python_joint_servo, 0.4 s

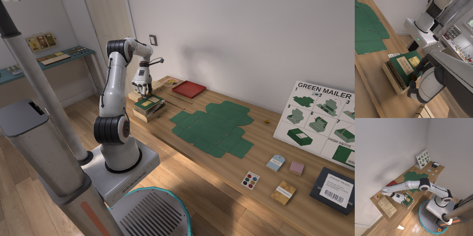R joints -36 46 68 -40 128 144, 493 320 89, 1 -1 -100, -89 -45 0, 9, tips 24 44 155, 25 86 156, 9 64 89, -14 61 80, -31 60 72. Torso joints 477. Base. Camera -175 -634 749, 55 58 -60, 67 -74 -10
arm.servo_j([-0.636, 0.801, 1.194, -0.697, 2.230, 2.509])
arm.gripper.move(0.009)
arm.move_thumb(0.024, 0.044, 0.155)
arm.move_index(0.025, 0.086, 0.156)
arm.move_middle(0.009, 0.064, 0.089)
arm.move_ring(-0.014, 0.061, 0.080)
arm.move_little(-0.031, 0.060, 0.072)
torso.move(0.477)
base.move(0.000, 0.000, 0.000)

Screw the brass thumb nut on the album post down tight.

arm.servo_j([-0.730, 0.755, 1.274, -0.898, 2.165, 2.180])
arm.gripper.move(0.015)
arm.move_thumb(0.024, 0.040, 0.155)
arm.move_index(0.024, 0.090, 0.156)
arm.move_middle(0.009, 0.063, 0.089)
